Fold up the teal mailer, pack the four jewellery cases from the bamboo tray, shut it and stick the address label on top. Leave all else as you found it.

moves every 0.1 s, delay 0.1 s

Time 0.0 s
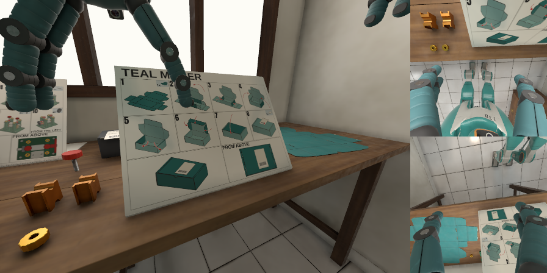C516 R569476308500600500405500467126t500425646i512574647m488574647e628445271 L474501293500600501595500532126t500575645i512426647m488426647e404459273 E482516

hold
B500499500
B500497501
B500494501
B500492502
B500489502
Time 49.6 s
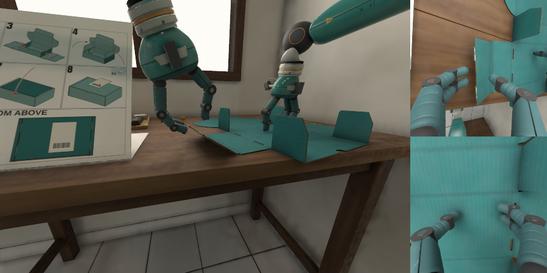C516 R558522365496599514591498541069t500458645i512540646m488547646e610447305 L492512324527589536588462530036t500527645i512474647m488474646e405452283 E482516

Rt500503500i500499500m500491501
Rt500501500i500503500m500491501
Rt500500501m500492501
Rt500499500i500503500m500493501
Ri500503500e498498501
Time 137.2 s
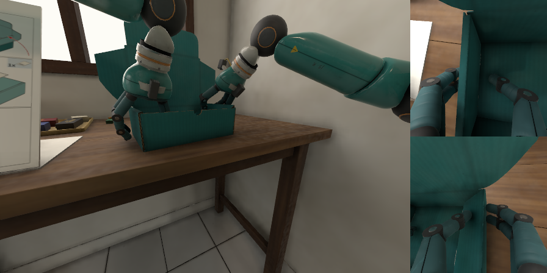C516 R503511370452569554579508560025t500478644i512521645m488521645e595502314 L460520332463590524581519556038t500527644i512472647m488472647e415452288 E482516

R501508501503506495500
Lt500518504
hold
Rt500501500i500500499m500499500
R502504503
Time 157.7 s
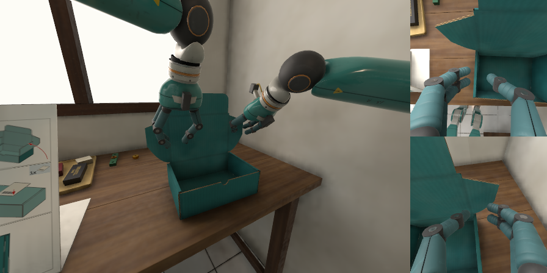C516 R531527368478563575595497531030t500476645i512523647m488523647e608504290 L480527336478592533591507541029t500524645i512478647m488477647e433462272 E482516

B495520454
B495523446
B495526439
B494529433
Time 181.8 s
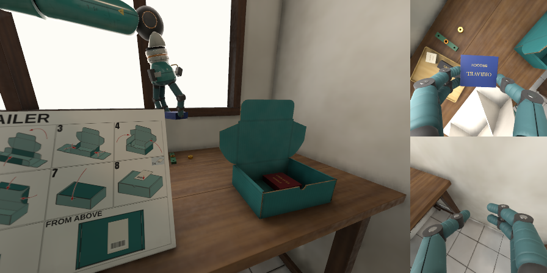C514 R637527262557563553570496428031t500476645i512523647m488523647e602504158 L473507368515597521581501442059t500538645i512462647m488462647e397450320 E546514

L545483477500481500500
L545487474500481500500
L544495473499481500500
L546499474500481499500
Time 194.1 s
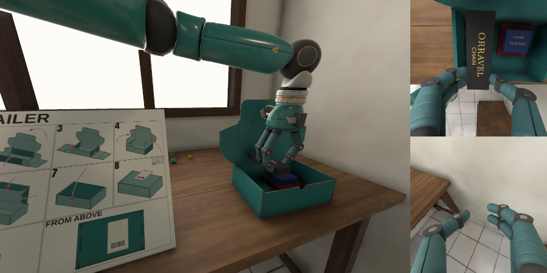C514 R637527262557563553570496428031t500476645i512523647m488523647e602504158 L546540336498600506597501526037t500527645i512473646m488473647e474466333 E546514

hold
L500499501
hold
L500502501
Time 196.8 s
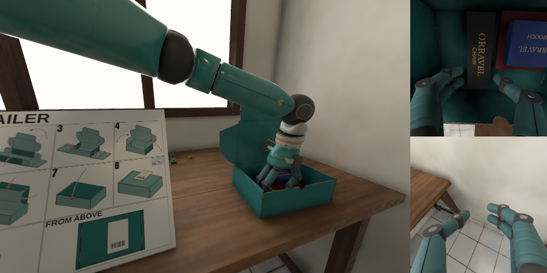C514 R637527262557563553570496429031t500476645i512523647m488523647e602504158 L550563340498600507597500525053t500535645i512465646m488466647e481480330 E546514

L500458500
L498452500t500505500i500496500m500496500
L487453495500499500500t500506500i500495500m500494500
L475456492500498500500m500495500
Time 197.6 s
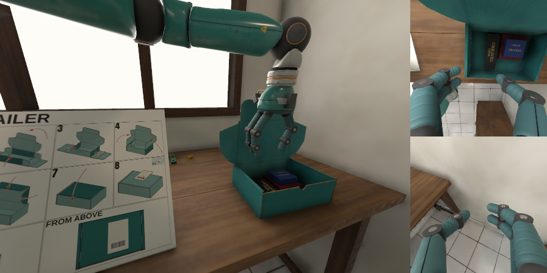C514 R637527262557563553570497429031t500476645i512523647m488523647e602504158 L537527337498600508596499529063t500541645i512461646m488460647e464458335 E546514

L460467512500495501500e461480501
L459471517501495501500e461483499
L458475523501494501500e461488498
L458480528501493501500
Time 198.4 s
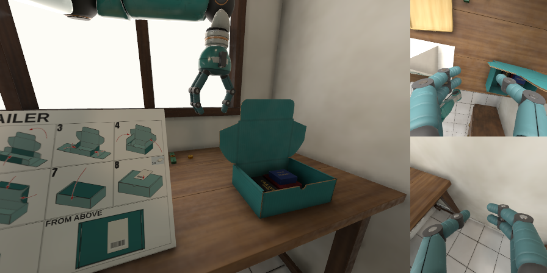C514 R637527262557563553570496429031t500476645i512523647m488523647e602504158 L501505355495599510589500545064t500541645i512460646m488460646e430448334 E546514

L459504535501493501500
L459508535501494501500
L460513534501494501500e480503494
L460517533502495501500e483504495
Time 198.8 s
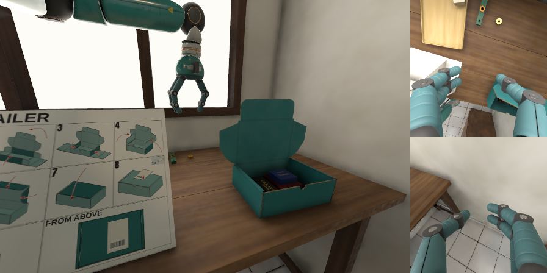C514 R637527262557563553570497429031t500476645i512523647m488523647e602504158 L483506370493599510584500554064t500541645i512460646m488460646e419450332 E546514

L461520532502496501500e484505495
L461524531501496500500e488506497
L463526530501496500500
L464528528501496500500
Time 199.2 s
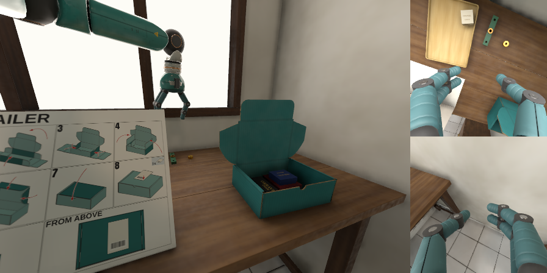C514 R637528262557563553570497429031t500476645i512523647m488523647e601504158 L465515384492599511580500560064t500541645i512460646m488460646e413452330 E546514

L465531527501497500500
L466532527501498500500
L466534526501498501500
L467534525501498501500
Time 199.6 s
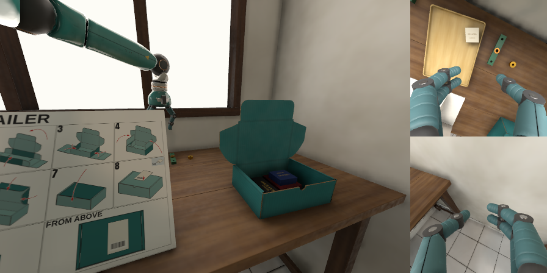C514 R637528262557563553570497429031t500476645i512523647m488523647e601504158 L449529396491599511577500564064t500541645i512460646m488460646e411457330 E546514

L468534524501498500500
L470535522
L473532520501499500500
L479526517
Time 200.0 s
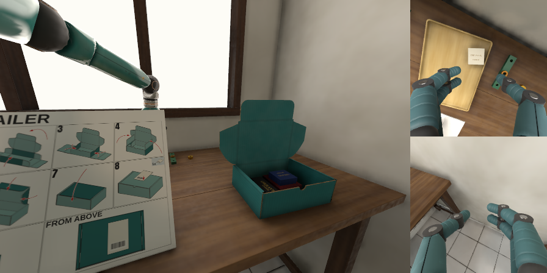C514 R637528262557563553570496429031t500476645i512523647m488523647e601504158 L435544406490599511576500565064t500541645i512460646m488460646e414465333 E546514

L488515510
L496505503
L500500500
hold
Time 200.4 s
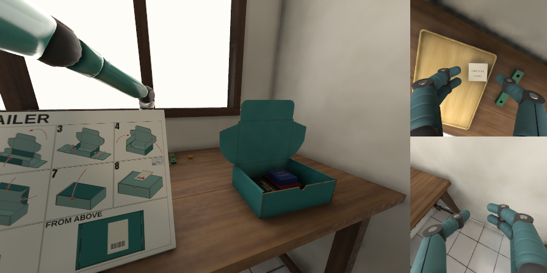C514 R637528262557563553570496429031t500476645i512523647m488523647e601504158 L429551411490599512575500566064t500541645i512460646m488460646e417471335 E546514

L500503500
L499516501
L499530502
L499531501
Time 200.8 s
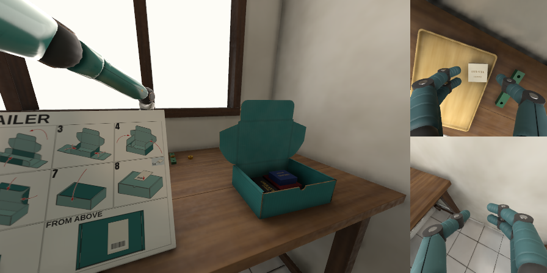C514 R637528262557563553570496429031t500476645i512523647m488523647e601504158 L429554411490599512575500566064t500541645i512460646m488460646e418472335 E546514

L500524500t500496500i500504500m500504500
L500514500t500488500i500512500m500512500
L500506500t500488500i500512500m500512500
Lt500488500i500512500m500512500
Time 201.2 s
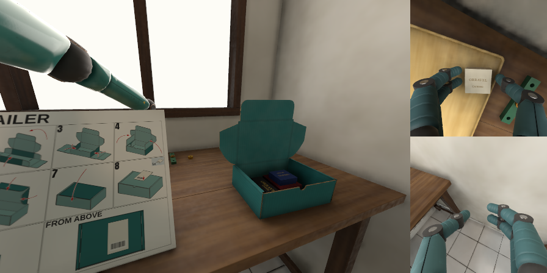C514 R637528262557563553570496429031t500476645i512523647m488523647e601504158 L428565411490599512575500566056t500537645i512464646m488464647e421479336 E546514

Lt500499500i500500499m500501500
Lt500495498i500501499m500503499
hold
Lt500492499i500504500m500505499
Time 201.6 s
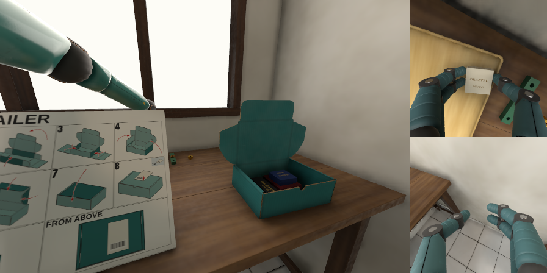C514 R637528262557563553570496429031t500476645i512523647m488523647e601504158 L429565412490599512575499566047t500534646i512470646m488470647e421479336 E546514

L500497500t500492499e502495501
L499492499
L500484500t500493499i500504499m500506499
L502476499t500492499i500506499m500507499
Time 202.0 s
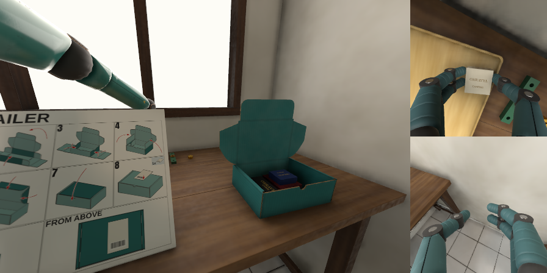C514 R637528262557563553570496429031t500476645i512523647m488523647e602504158 L428563411490599512575500566044t500532645i512471647m488470647e421477337 E546514

L513471491
L526469481499501500500t500490498i500507499m500509499
L533467476t500489497i500508498m500510498
L534466475500501500500
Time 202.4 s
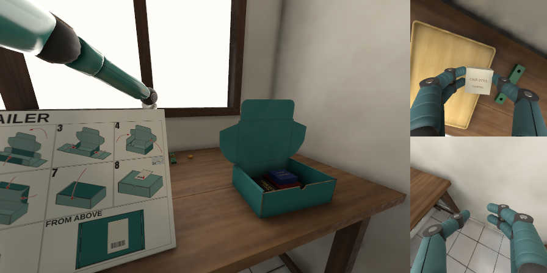C514 R637527262557563553570496429031t500476645i512523647m488523647e602504158 L434551407490599512576500565043t500531646i512472646m488470647e416467335 E546514

L535465474500502500500t500487497i500510498m500511498
L535466473
L536467473499502500500t500486496m500512497
L536468473499502500500
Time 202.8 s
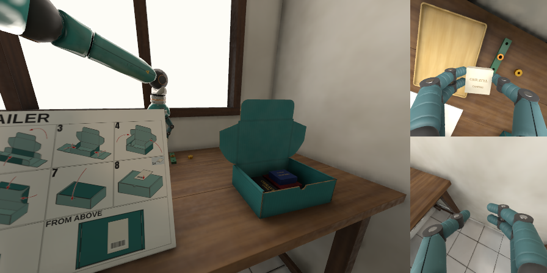C514 R637527262557563553570496429031t500476645i512523647m488523647e602504158 L450536396490599513577499564043t500531645i512472646m488471647e412459331 E546514

L536469473499502500500
L536470472499503500500e508487500
L538471471500504500500e510489501
L538471470500504500500e511492502
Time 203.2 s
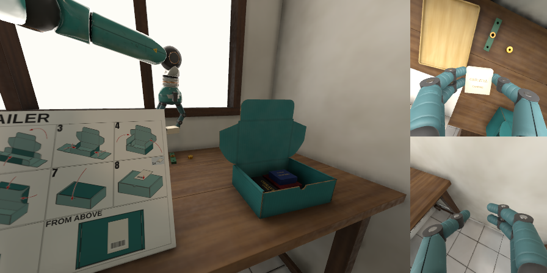C514 R637527262557563553570496428031t500476645i512523647m488523647e602504158 L466522384491599513579500561042t500531645i512472646m488471647e413454331 E546514

L539474469499504500500e515492503
L539476469499504500500
L540478468499505500500
L540481468500506500500
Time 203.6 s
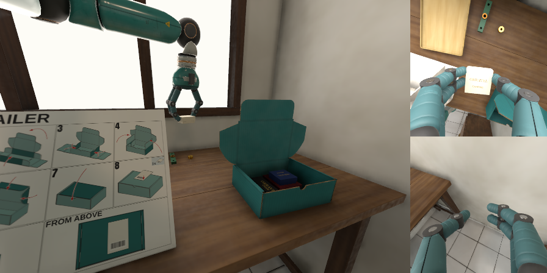C514 R637527262557562553570496428031t500476645i512523647m488523647e602504158 L483511371492599513583499556042t500531645i512472646m488471647e420450332 E546514

L541485468500507500500
L543490468499508500500
L546497470499508500500e538495504
L547505473500508500500e541498503
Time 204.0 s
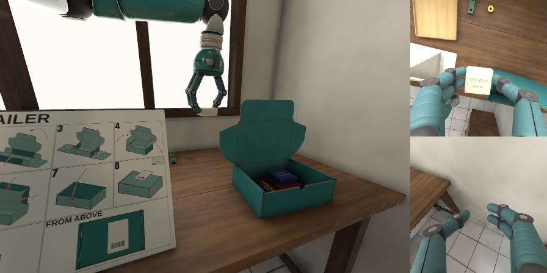C514 R637527262557563553570496428031t500476645i512523647m488523647e602504158 L501504357493599514588500547042t500531645i512472646m488471647e432448334 E546514

L548513477500508500500e543502502
L548518482500508500500
L548525487500506500500
L547528490500505499500
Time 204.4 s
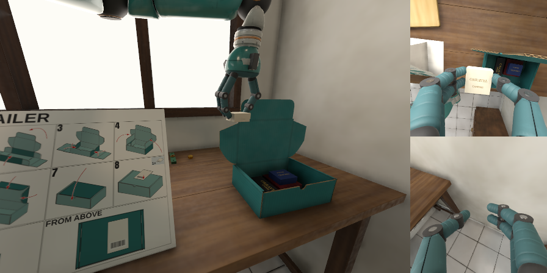C514 R637527262557563553570496428031t500476645i512523647m488523647e602504158 L522508347494599514593501536042t500531645i512472646m488471647e451448335 E546514

L546530493500505499500
L545531496500504499500
L545532498500503499500
L544534499500503500500
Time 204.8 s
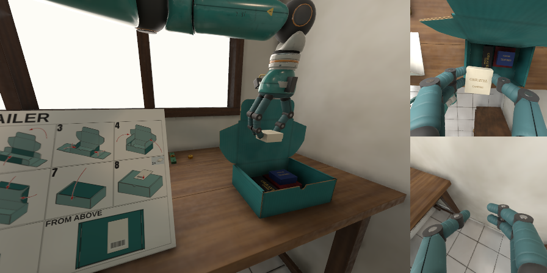C514 R637527262557563553570496428031t500476645i512523647m488523647e602504158 L542521344495599515596500529042t500531645i512472646m488471647e471456333 E546514

L543533500
L540531500501502499500
L535526500
L527522501
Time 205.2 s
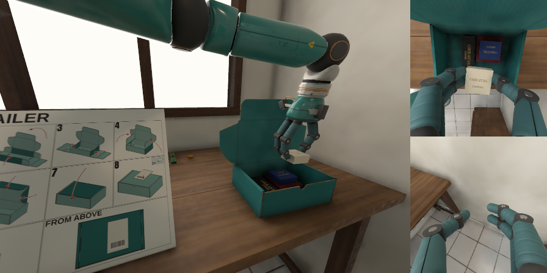C514 R637527262557563553570496428031t500476645i512523647m488523647e602504158 L561536344495599514597501526042t500531645i512472646m488471647e491467325 E546514

L516512501
L505504501
hold
hold
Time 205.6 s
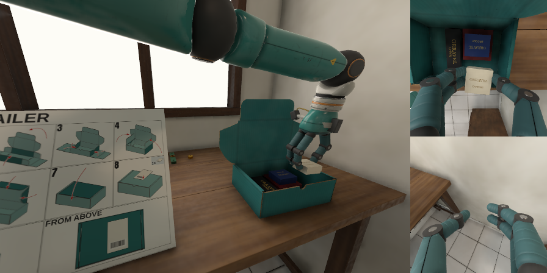C514 R637527262557563553570496428031t500476645i512523647m488523647e602504158 L569542344496599515597500526042t500531645i512472646m488471647e499473318 E546514

L500514500500498500500
L501527499500496500500
L501534498500496500500
L501531499
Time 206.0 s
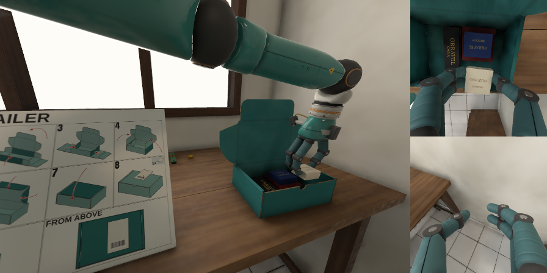C514 R637527262557563553570496428031t500476645i512523647m488523647e602504158 L569548344495599515596500529042t500531645i512472646m488471647e500476317 E546514

L500530500500499500500
L499528501
L499523503
L499515505t500490498i500508498m500509498
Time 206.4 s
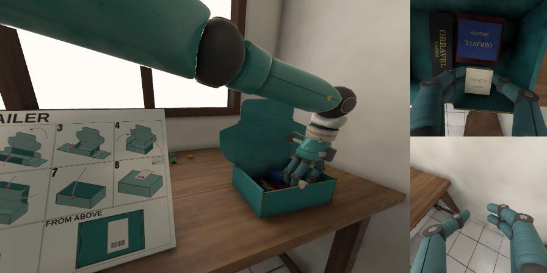C514 R637527262557563553570496429031t500476645i512523647m488523647e602504158 L569561344495599515595500531042t500531645i512472646m488471647e502484314 E546514

L499507504t500497499i500503499m500503499
Lt500501500i500499500m500499500
Lt500502500i500498500m500498500
Lt500503500i500497500m500497500
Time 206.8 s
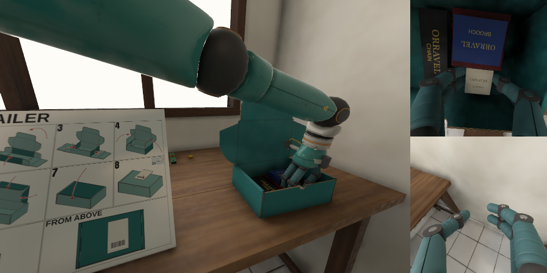C514 R637527262557563553570496429031t500476645i512523647m488523647e602504158 L568565345495599515595500531045t500532645i512471646m488470647e503487313 E546514

Lt500504500i500496500m500496500
Lt500506500i500492500m500495500
Lt500506500i500492500
Lt500505500i500493500
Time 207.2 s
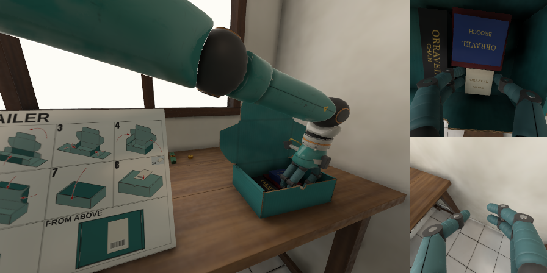C514 R637527262557563553570496429031t500476645i512523647m488523647e602504158 L568565345495599515595500531052t500536645i512467646m488466647e503487313 E546514

Li500498500
Li500501500
hold
L501500500
hold
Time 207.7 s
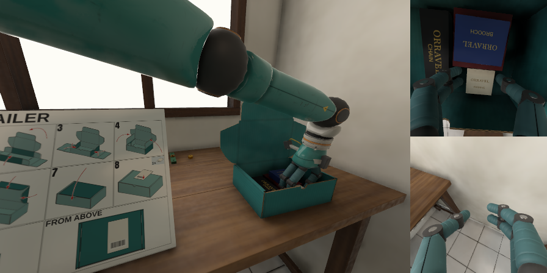C514 R637527262557563553570496429031t500476645i512523647m488523647e602504158 L568565345495599515595500531060t500540645i512462646m488464647e503487313 E546514

Lt500500501
L500499500t500499500
L500495500
L500490500t500498500
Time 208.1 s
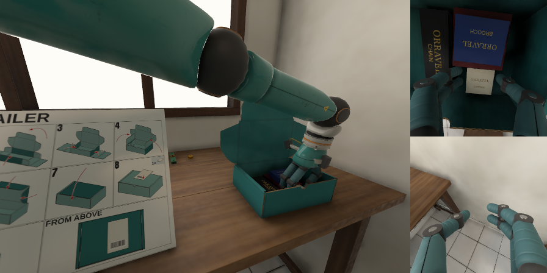C514 R637527262557563553570496429031t500476645i512523647m488523647e602504158 L568565345495599515595500531059t500540646i512463646m488464647e503487312 E546514

L500479500
L499468500
L499457500t500499500
L500453500500501500500t500496500i500504500m500504500
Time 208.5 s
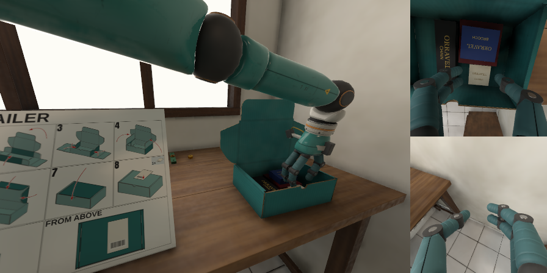C514 R637527262557563553570496429031t500476645i512523647m488523647e602504158 L568554345496599515595500531058t500538646i512463646m488464647e501482315 E546514

L503459496500507501500t500488500i500512500m500511500
L506468492501514503500t500496499i500503500m500503499
L507475491501518503500t500498500i500502500m500502500
L507479491501519503500t500496500i500505500m500505500
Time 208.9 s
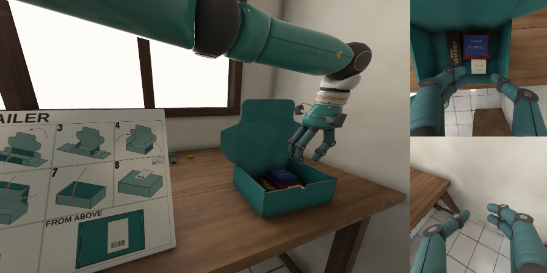C514 R637527262557563553570496429031t500476645i512523647m488523647e602504158 L570537343495598517599502517045t500531645i512469647m488470646e500471317 E546514

L506481492501519503500t500494499i500505499m500505499
L506483491501519503500t500497500i500503500m500503500
L506485492501518503500t500498500i500501500m500502500
L507485492501518503500t500493498i500505499m500505499
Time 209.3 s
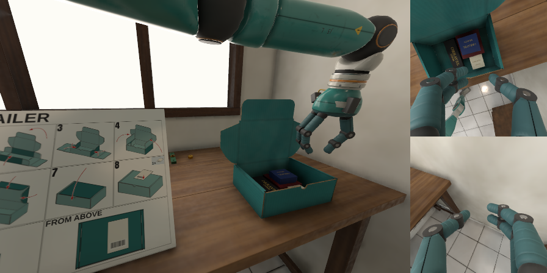C514 R637527262557563553570496429031t500476645i512523647m488523647e602504158 L573529340496598519599506488037t500527645i512473646m488473646e502466315 E546514

L506485492500518503500t500498500i500501500m500501500
L506487492500518502500t500494498i500505499m500504499
L506487493501518502500t500503501i500500501m500499501
L506487493501518503500
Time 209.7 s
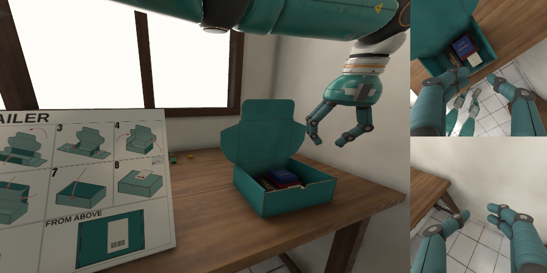C514 R637527262557563553570496429031t500476645i512523647m488523647e602504158 L576523336498598521592510462029t500522644i512476646m488477646e503463313 E546514

L506488492501518503500
R500499501500499500500t500499500i500501500m500501500 L506488492501519502500i500499500
R499495504498492500500 L505487492501519502500
R498490508496485499500 L505488492501518503500
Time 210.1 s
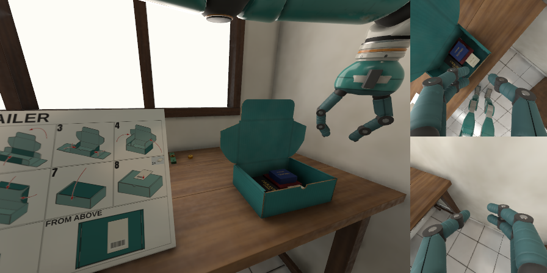C514 R637527262556563554571496430031t500475645i512523647m488524647e602504158 L578517333500597523577514438034t500526645i512475647m488475647e504460312 E546514

R498489509496482498500 L506488492501518503500
R498491508496481499500 L506489493501518503500
R498491507495481499500 L505488493501518503500
R499491507495481499500 L505488493501518503500
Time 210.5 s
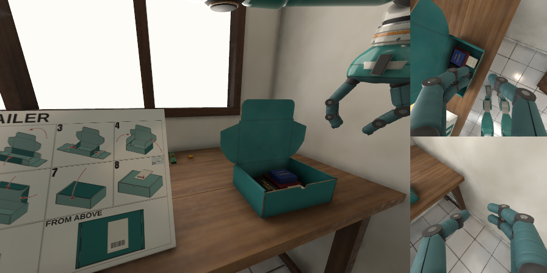C514 R636522266541566563587491452032t500475645i512524647m488524647e604497157 L581512330502597524557519420034t500526645i512475646m488475647e505457310 E546514

R499492506496481499500 L506488492501518502500
R499492506496481499500 L506488492500518502500
R500493506496482499500 L506488492500518503500
R500493506495481499500 L506487492501518503500
